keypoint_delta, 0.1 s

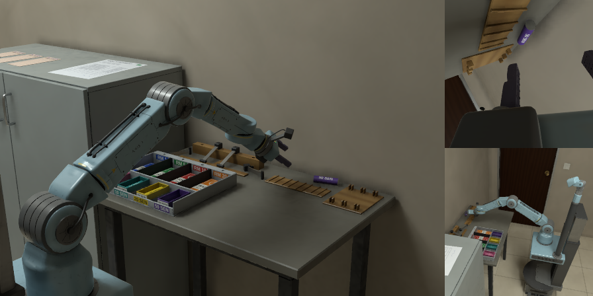R 192 634 1719, 74 63 23, -4 -30 95, 72. Base. Camera 724, 0 32 95, 100 1 0

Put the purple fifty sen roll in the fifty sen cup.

R535508499518479498498499502
